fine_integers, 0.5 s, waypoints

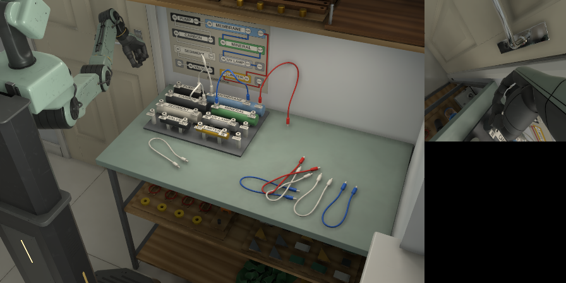R 782 209 166, -28 -45 -85, 93 7 -35, 0, tips 21 49 128, 27 64 130, 8 53 78, -13 51 70. Base. Camera -678 -902 1249, 67 35 -65, 43 -90 -4
78224,20859,16552,19145,22325,-8407,0,2133,4853,12753,2675,6419,12986,847,5319,7841,-1336,5077,6957,0,0,0

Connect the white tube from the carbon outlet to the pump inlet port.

77807,17573,17538,19225,21991,-8433,1466,2161,3188,12847,2521,8009,13094,746,5263,8901,-1333,4850,7942,0,1,0
